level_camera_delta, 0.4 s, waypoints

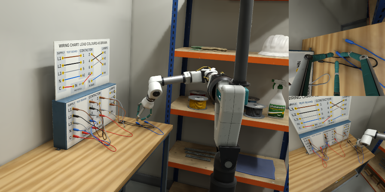R -8 625 1871, -33 82 47, 47 57 -67, 27, tips 0 -20 199, 18 11 199, -18 10 199. Base. Camera 1525, 1 24 97, 100 -5 0

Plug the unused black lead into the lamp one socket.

R487537525501502500500t500499500i500500500m500500500 B500500500
